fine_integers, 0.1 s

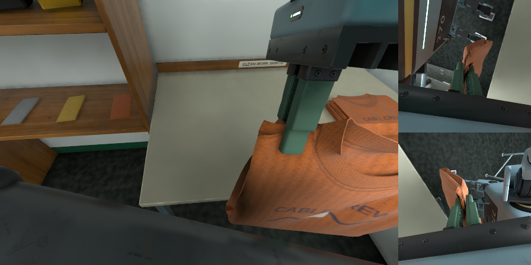R 311 -264 1215, -41 -6 -91, -90 -13 41, 7. L 282 -58 1216, -41 -6 -91, 90 12 -41, 6. Base. Head 12 52. Camera 166 16 1351, 61 12 -78, 20 -98 0
31072,-26440,121500,21083,-18285,-3929,720,28185,-5779,121593,-18563,-21329,4670,639,0,0,0,2021,9016

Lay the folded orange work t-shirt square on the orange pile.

31097,-26472,121480,21106,-18264,-3952,578,28190,-5829,121604,-18536,-21334,4658,588,1587,-3103,286,2033,9018
